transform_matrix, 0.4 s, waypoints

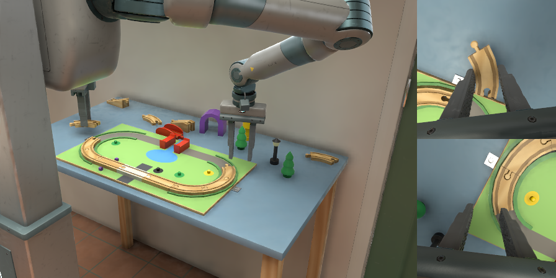R 465 -262 71, 0 0 -100, -34 94 0, 45. L 425 351 49, 0 1 -100, 84 54 0, 39. Base. Camera -573 -768 678, 77 46 -43, 52 -85 2
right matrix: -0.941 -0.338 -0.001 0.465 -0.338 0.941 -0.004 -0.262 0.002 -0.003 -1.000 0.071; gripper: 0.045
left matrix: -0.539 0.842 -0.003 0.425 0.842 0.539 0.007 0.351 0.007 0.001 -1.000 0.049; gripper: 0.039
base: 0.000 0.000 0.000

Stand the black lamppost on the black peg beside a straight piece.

right matrix: -0.975 -0.223 -0.001 0.558 -0.223 0.975 -0.003 -0.304 0.002 -0.002 -1.000 0.113
left matrix: -0.843 0.538 -0.006 0.427 0.538 0.843 0.005 0.285 0.008 0.001 -1.000 0.049; gripper: 0.029
